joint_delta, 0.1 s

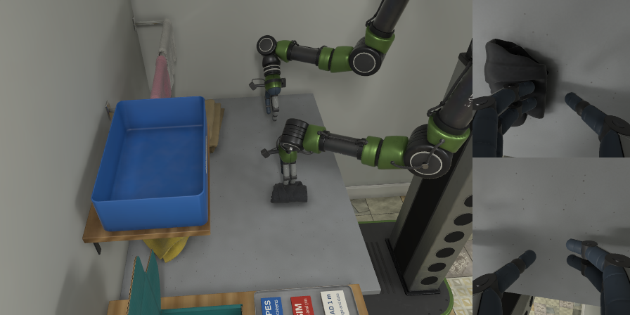R joints 29 6 83 44 -115 66, 438 -317 97, -2 17 -98, 9 -98 -17, 39, tips 0 -29 145, 12 28 146, -12 28 146. L joints -31 3 81 33 -64 116, 425 -40 45, 0 5 -100, 9 -99 -5, 38, tips 0 27 145, 12 -30 146, -12 -26 147. Torso joints 717. Base. Camera 599 876 1001, -1 -73 -68, -100 4 -3

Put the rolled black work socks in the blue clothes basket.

R500500500500500500501t500500500i500500500m500500500 L541478506606519414498t500499500i500502500m500501500
